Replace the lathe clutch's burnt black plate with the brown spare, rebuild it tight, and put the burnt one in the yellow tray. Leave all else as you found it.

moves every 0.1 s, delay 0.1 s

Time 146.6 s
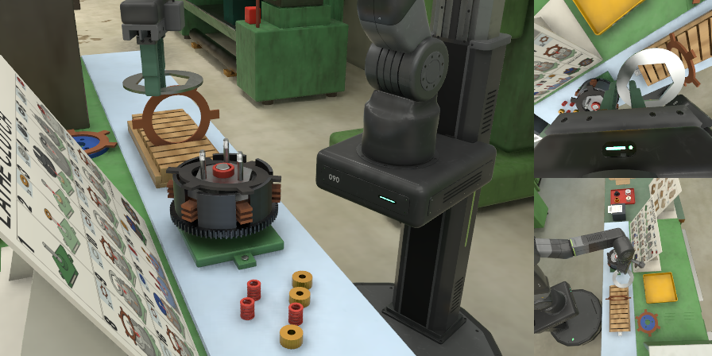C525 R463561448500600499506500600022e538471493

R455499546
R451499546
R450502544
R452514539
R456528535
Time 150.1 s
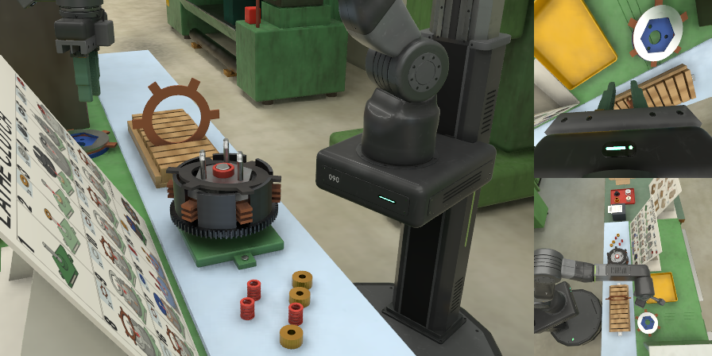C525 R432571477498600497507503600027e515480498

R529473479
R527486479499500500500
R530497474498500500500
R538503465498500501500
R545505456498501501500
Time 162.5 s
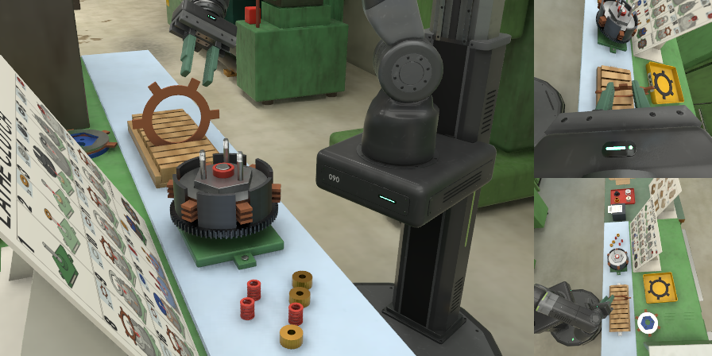C525 R473569489492562422419450469032e543466522

hold
R501500499
R501499499500500500468
hold
R500500499
hold
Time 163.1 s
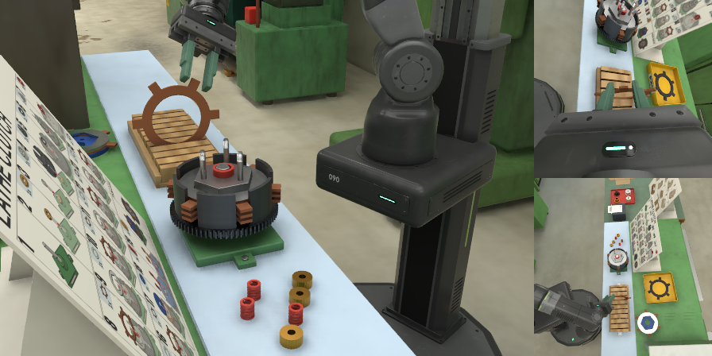C525 R472570487492562422419450469024e541466522

hold
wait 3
R501492500
R501484500
R502478500
R501476499500500501500
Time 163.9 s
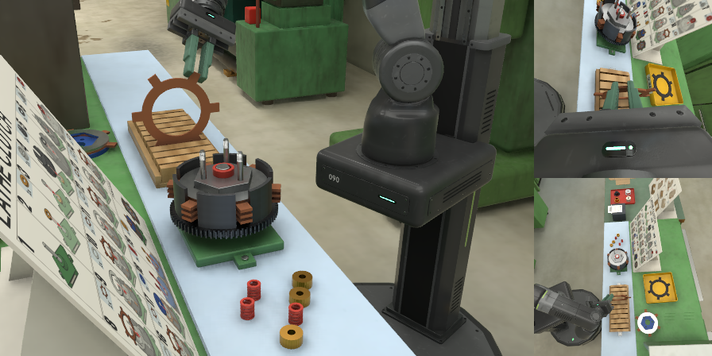C525 R472567487493562422419451469015e544466522

R501470497501500501500
R502466494503500500500
R506470485509501500500
R509477473515502501500
R511488462521504502500
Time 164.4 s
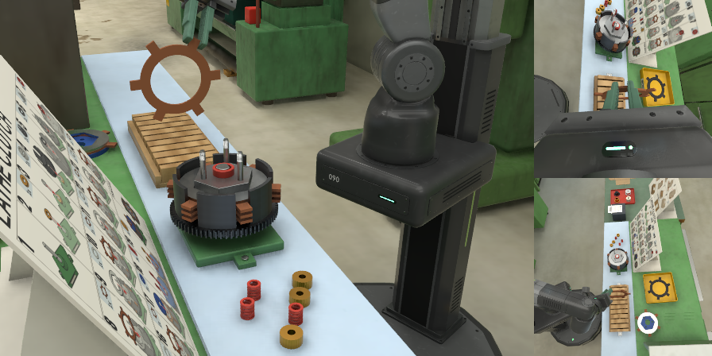C525 R474551483492570429418454465015e557463520

R512497457524505502500
R512502454525505502500
R512504454525505502500
R512506453525505503500
R512507453526505504500
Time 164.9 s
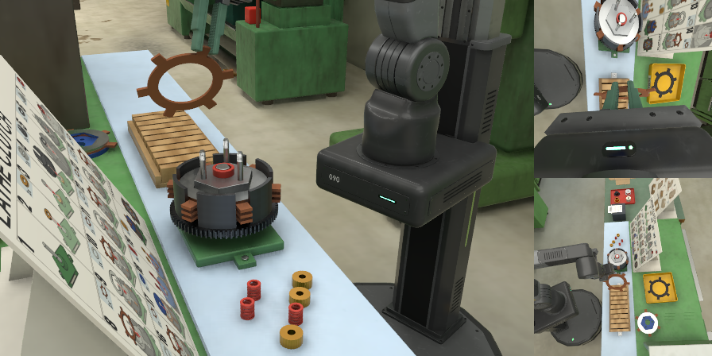C525 R480551460485594468416471454015e567463519

R513509454526506504500
R512511455526506504500
R511512457526506504500
R511513459527506504500
R512514460527505505500
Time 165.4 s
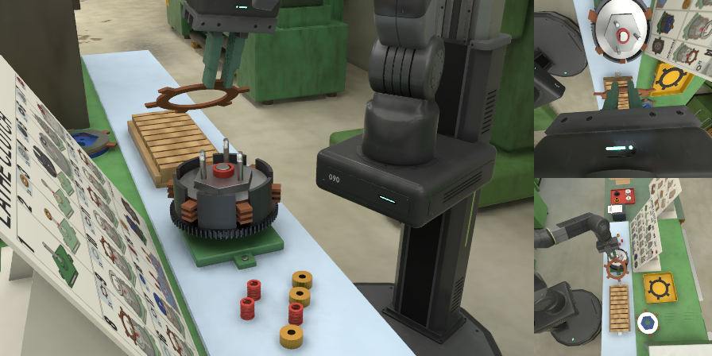C525 R486557435477596519412488453015e554467495

R512515460526505505500
R513512460521504504500
R514509460515503503500
R513507466508501502500
R511509473
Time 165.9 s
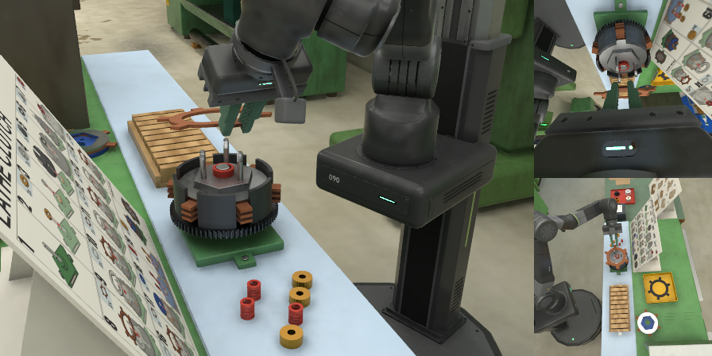C525 R493563413474579555409499458015e549484460

R507515484
R503522493
R501522499
R500516501
R500508502
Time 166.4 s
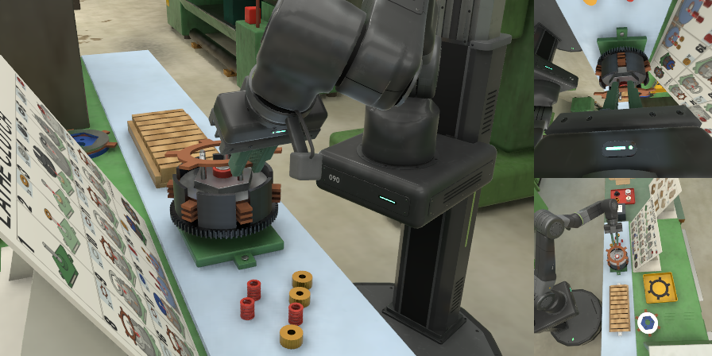C525 R496572406474579555409500458015e549491450

hold
hold
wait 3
R499499502
hold
hold
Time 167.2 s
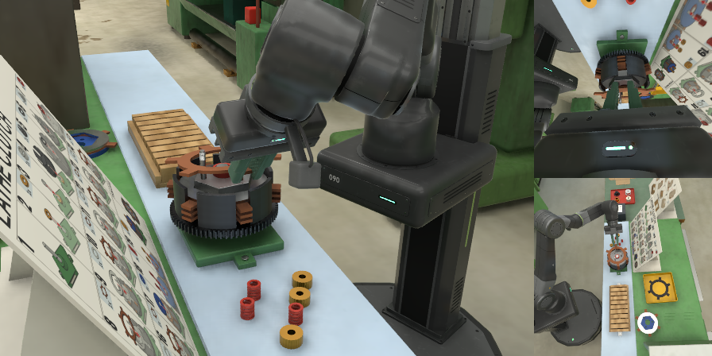C525 R495574407474579555409499458015e548492450

hold
R500499501501500501500
R500501502502500501500
R500504502503499501500
R500505502
R500504501502500500500
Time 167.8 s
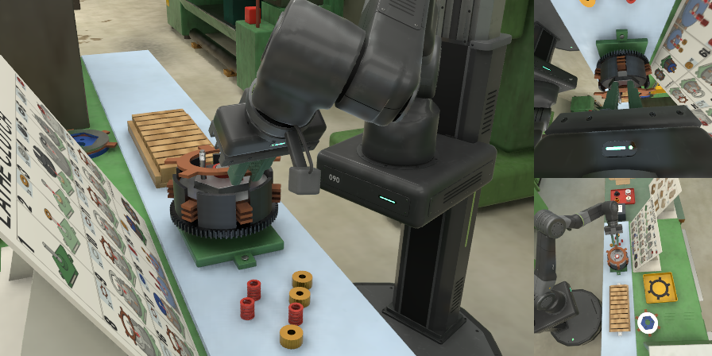C525 R495575407473577557410500457015e548493449

R500504502501500500500
R500505501
R500504502
R500504501
R500504501
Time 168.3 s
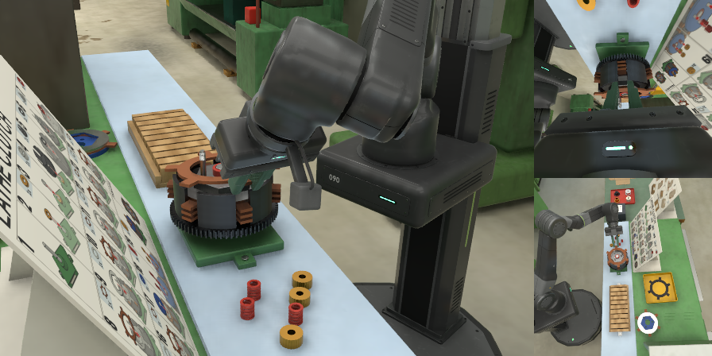C525 R495578407472577558410500457015e548494447

R500504501
R500503501
R500501502500500500511
R500500502
hold
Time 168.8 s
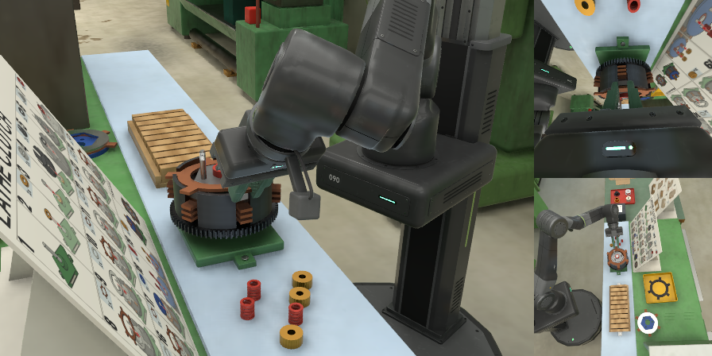C525 R495581407473577558410500457015e548495447

R500500501
hold
hold
hold
hold
R503487496
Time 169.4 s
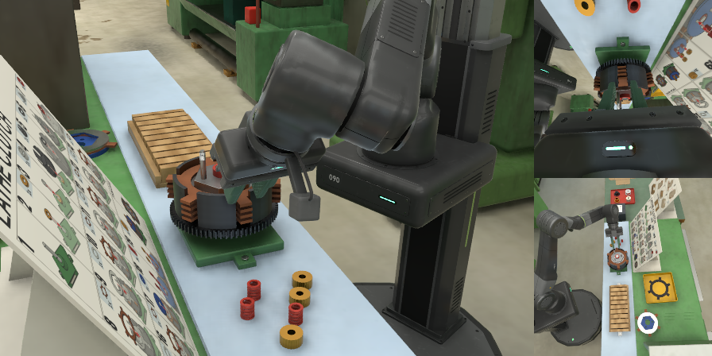C525 R495581407473577558410500457026e548495447

R505475492
R503466495
R498467504498501501505
R490477519495504502500
R481490533492507502500
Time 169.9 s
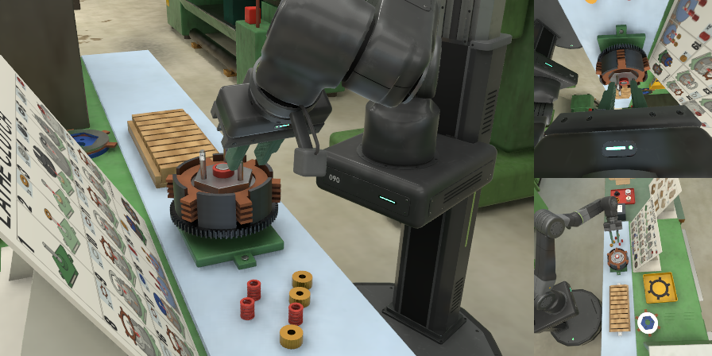C525 R496568406472578557409498458026e549492449

R472499546489511503500
R466501554487513503500
R464500557486514503500
R463500556486515503500
R462504555486515502500
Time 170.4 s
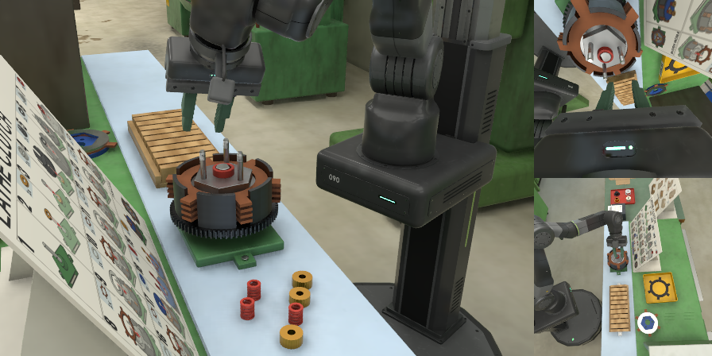C525 R479567432479588544403487481031e544479469

R461509554487515502500
R461515552488515501500
R461519550488515501500
R460521549488515500500
R459521548488515500500
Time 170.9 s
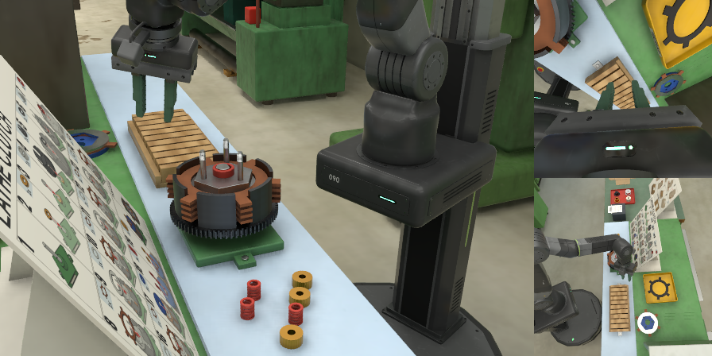C525 R458575460488596526402484513031e535474486

R458521547489516499500
R457521547490516498500
R456521546490516498500
R457521544490515498500
R462521538491513498500
